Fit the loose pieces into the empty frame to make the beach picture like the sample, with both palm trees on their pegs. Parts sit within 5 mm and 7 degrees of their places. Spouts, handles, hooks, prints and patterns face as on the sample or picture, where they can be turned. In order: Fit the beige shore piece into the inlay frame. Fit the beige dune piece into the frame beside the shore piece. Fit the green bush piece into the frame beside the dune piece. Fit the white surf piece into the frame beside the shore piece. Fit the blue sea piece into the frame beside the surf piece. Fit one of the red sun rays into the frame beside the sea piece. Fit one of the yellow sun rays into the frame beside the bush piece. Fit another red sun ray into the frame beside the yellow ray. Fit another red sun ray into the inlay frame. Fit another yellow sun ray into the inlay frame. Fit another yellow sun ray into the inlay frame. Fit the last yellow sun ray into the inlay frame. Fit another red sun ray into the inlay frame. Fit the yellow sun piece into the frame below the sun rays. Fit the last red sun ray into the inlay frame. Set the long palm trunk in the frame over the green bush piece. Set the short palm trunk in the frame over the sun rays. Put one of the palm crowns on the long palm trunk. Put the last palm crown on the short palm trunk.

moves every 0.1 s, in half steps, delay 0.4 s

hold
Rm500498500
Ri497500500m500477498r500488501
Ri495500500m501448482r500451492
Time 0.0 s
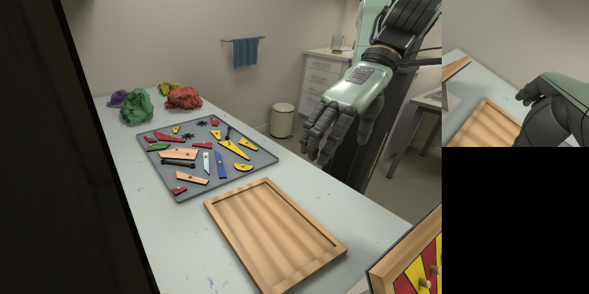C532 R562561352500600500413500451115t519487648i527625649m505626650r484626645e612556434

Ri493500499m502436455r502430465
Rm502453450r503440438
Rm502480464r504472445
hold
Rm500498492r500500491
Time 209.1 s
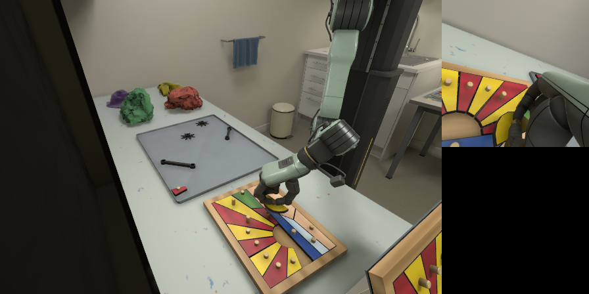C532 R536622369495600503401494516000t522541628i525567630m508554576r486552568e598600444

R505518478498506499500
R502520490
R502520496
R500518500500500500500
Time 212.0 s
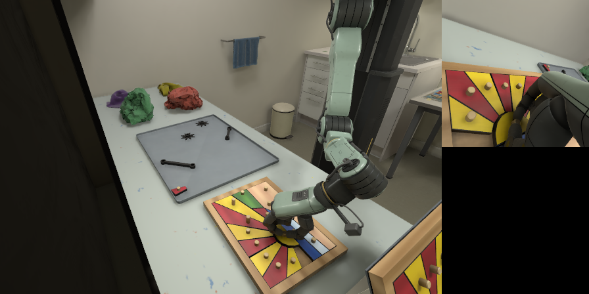C532 R540633352495600503405494532000t522541628i525567630m508554576r486552568e597591426

R501502503
hold
hold
R500498500t501504498i501495498
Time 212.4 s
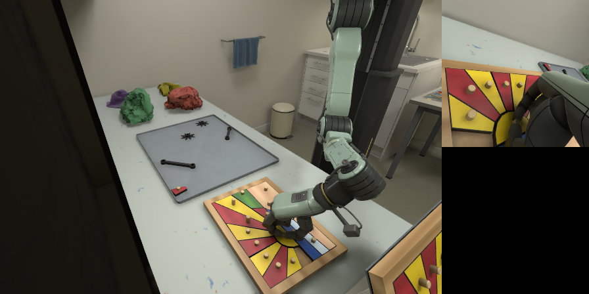C532 R540634353495600503405494532000t522541628i525567630m508554576r486552568e597592427

R500496500t500501500i500499500
Rt500499500i500501500
hold
Rt500499499i500501499
Rt500499500
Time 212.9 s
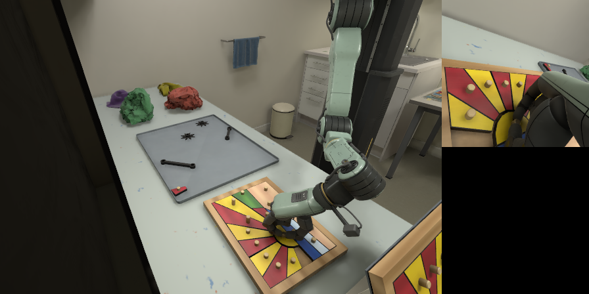C532 R540634353495600503405494532000t522541628i525567630m508554576r486552568e597592427

R500498500t500495501i499505500
R500492500t500494500i499509500m500499506r500498505
R500482500t500496500i499507500m500500507r501497508
R500474500t500499500m500500507r501497508
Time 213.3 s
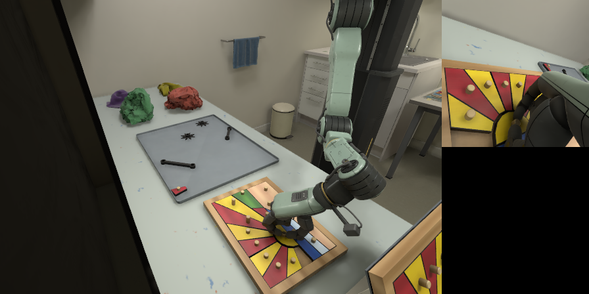C532 R540634353495600503405494532003t522539628i524569630m508554576r486552568e597592427

R497470501t501502501m500500507r500499506
R491472507500494500500m500499506r500499504
R480478511500486500500t500501500m500499505r500500503
R465486522500478500500m500500502
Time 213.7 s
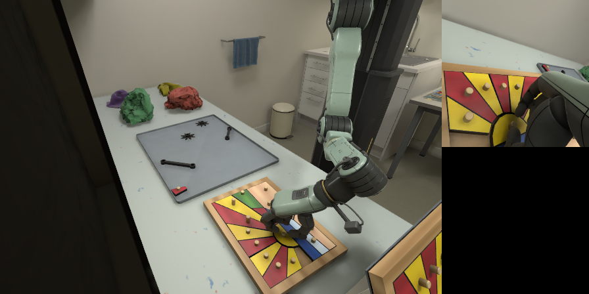C532 R540631353495600503405494532012t522534628i523577630m508553582r486549574e597592427

R453490530500468500500m500500501
R441492538498460499500
R429492544498452499500
R421494547498448499500
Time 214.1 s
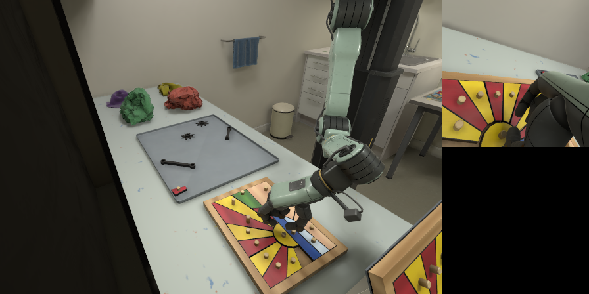C532 R537625354495600503403494525010t522536629i523577630m508552589r487548579e596592428

R418496550498444499500
R417496552498444499500
R421498549498446499500
R424498546500448500500
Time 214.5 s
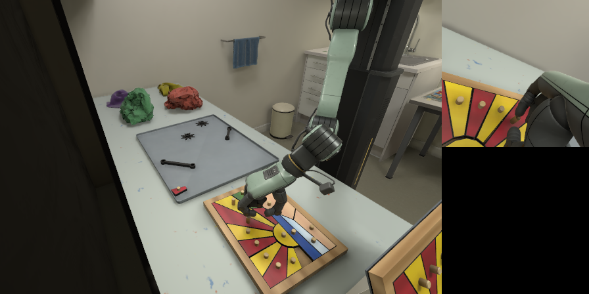C532 R523623363495600501400495492010t522536629i523577630m508552589r487549579e593598440

R424500546500450500500
R424500546498450499500
R423502548498448499500
R421502547500448500500
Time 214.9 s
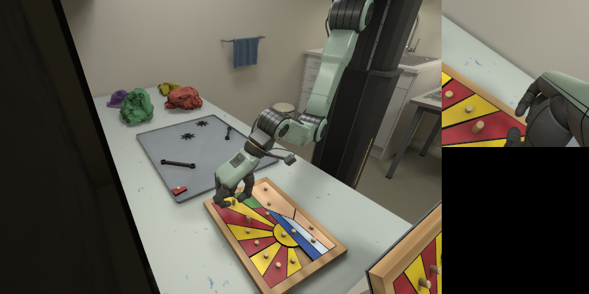C532 R505623374497600499413496451010t522536629i523577630m508552589r487549579e586600451

R421504547500448500500
R423506548500448500500
R427504545499450502500
R433504541499454502500
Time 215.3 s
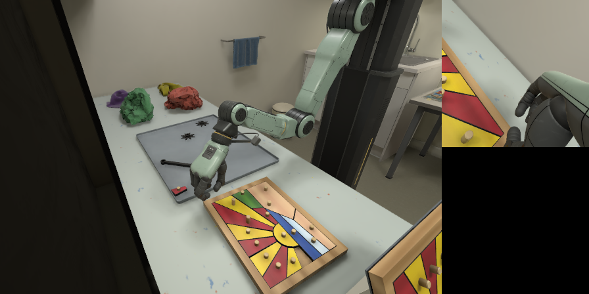C532 R488623384498600497439497421010t522536629i523577630m508552589r487549579e574597455

R443506537500462500500
R451508529500468500500
R462508523500474500500
R473510517502482501500
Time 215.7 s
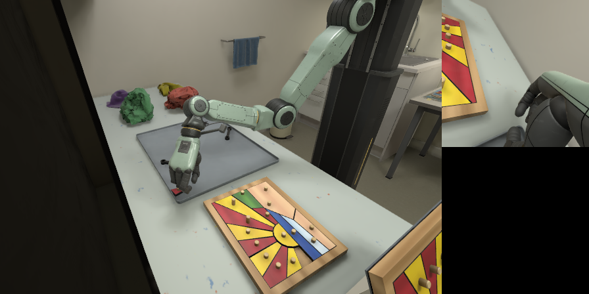C532 R471624394499600497474496404010t522536629i523577630m508552589r487549579e555588457

R485510509501490503500
R494508504499494502500
R497504501
R497500501
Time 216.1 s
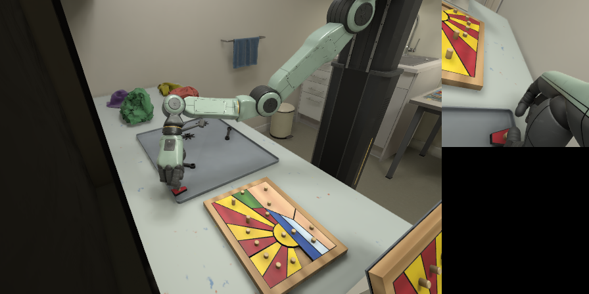C532 R461626401501600496497496400010t522536629i523577630m508552589r487549579e540575458

hold
hold
R503510499
R503520499
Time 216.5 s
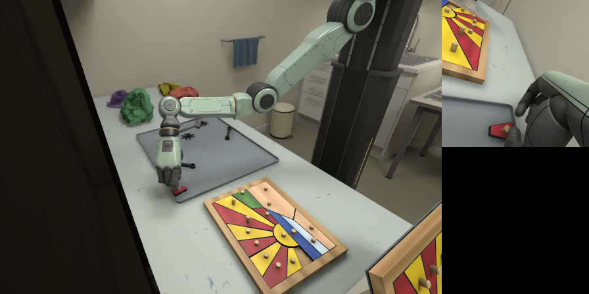C532 R459628401500600496501496400010t522536629i523577630m508552589r487549579e536571458

R501526498
R501526498
R501522498
R500516500
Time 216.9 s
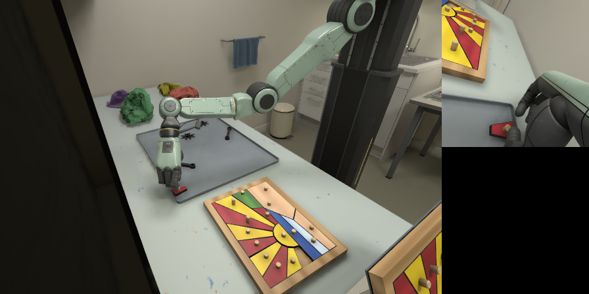C532 R460629402500600496501496400010t522536629i523577630m508552589r487549579e536572458

R500510500
R500506500
hold
hold
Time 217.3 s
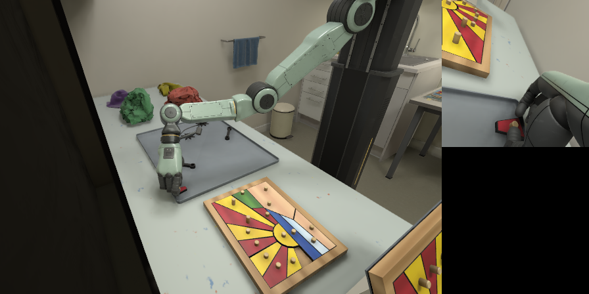C532 R460635401500600496501496400010t522536629i523577630m508552589r487549579e536571458

Rt500501500i500499500
Rt500504500i500496501
hold
Ri500495500
Rt500502500i501495500
Ri501495500
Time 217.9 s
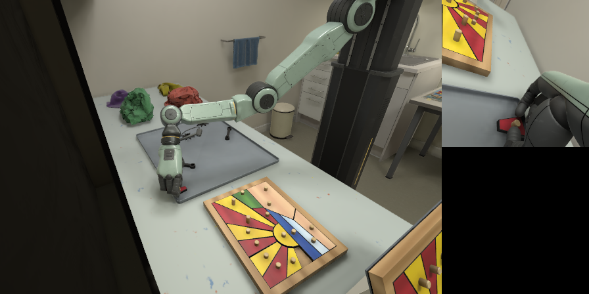C532 R460636401500600496501496400009t522536629i523577630m508552589r487549579e536571458

Rt500502500i501495500
Rt500503500i500495500
Rt500502499i500497498
Rt501505497i501495496m500500496r500500497
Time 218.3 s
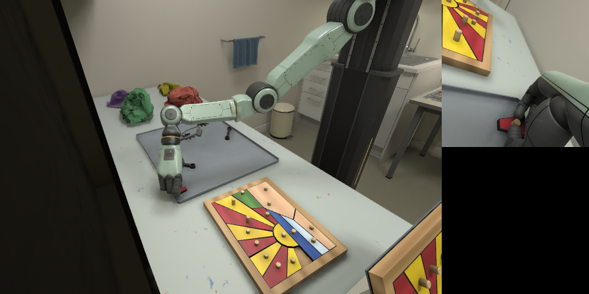C532 R460636401500600496501496400002t522540629i524571631m508552589r487549579e536571458

Rt501508496i501493495
R500496500m500500496r500500496
R500490500t501508496i501492496m500500496r500500497
R500484500m500500496r500500497
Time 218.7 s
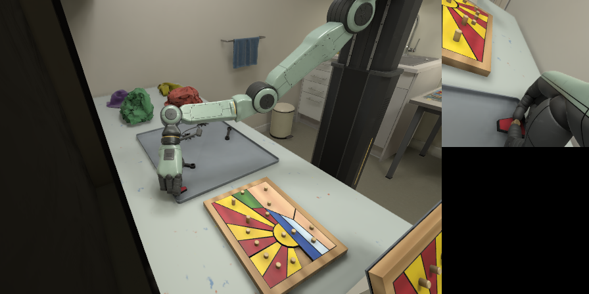C532 R460636401500600496501496400000t522541629i524568631m508552589r487549579e536571458

R500478500t501508497m500500496r500500497
R500470500m500500496r500501497
R500466500
R500470500m500500497r500501497
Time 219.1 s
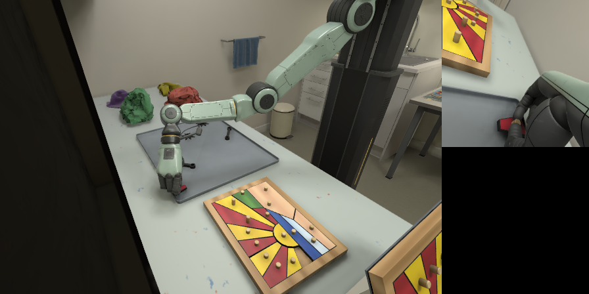C532 R460634401500600496501496400000t522542628i525567630m508553583r487549575e536571458

R500476500m500501497r500501497
R500482500
R500488500m500501498r500501498
hold
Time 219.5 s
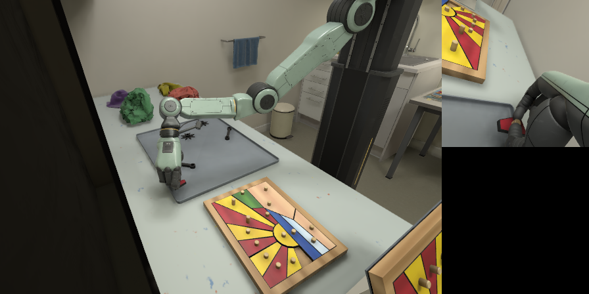C532 R460628401500600496501496400000t522542628i525568630m508553579r487550571e537572458

hold
hold
R515498489500494500500
R534496477500486500500
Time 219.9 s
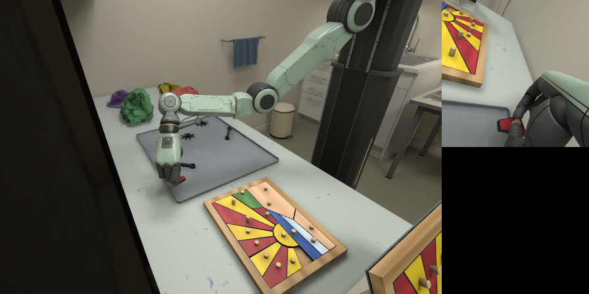C532 R460624401500600496501496400000t522542628i525568630m508554576r487551568e537572458

R552494464500478500500
R566492452498472499500
R575494445498470499500
R580494440498466499500
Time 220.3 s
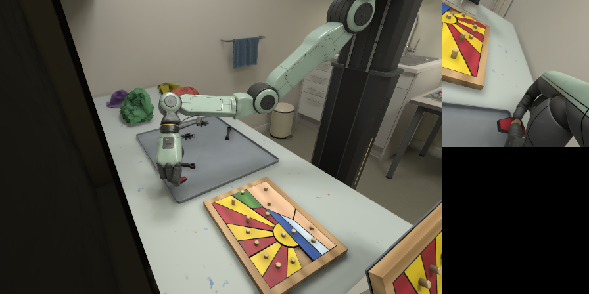C532 R462624400500600496505496400000t522542628i525568630m508554576r487551568e537572457

R584494440498464499500
R584494440498466499500
R582496439498466499500
R581498441498464499500
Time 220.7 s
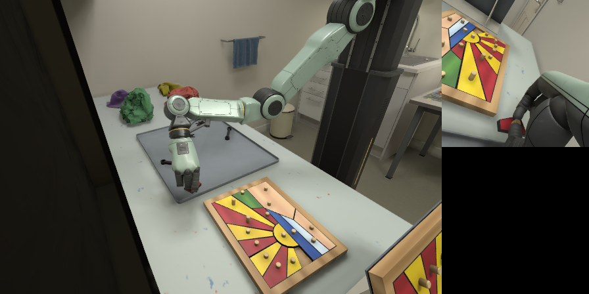C532 R477622389500600495526495403000t522542628i525568630m508554576r487551568e542576453

R583498442496464498500
R584498440497466497500
R582500439499466497500
R582500439498464499500
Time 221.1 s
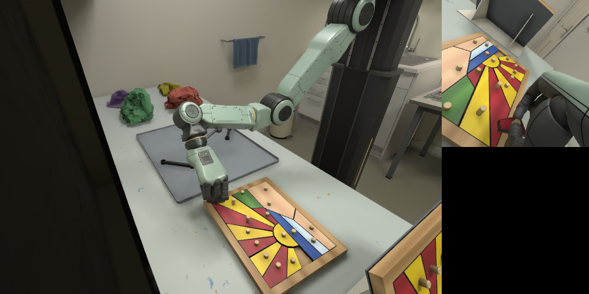C532 R496621375501600494551495414000t522542628i525568630m508554576r487551568e548578445

R581502441498466499500
R581502441501466498500
R582502439501464498500
R581504441498466499500
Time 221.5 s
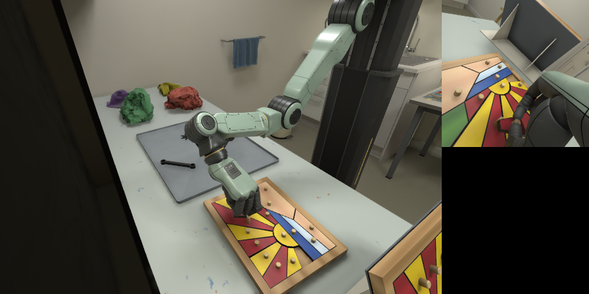C532 R515621362504600494572493431000t522542628i525568630m508554576r487551568e553578436

R575506445498470499500
R568506453500472500500
R553506462500478500500
R538510473498484499500
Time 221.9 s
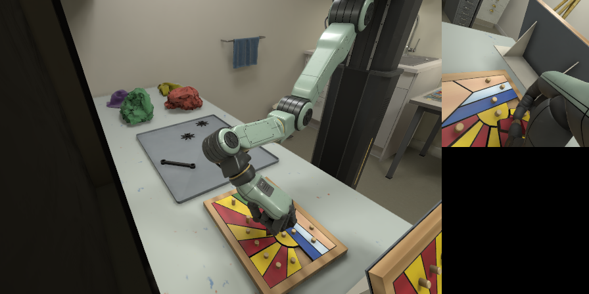C532 R533622348506600495588493454000t522542628i525568630m508554576r487551568e558574425

R522514483498490499500
R512518492
R506520496500498500500
R501520498
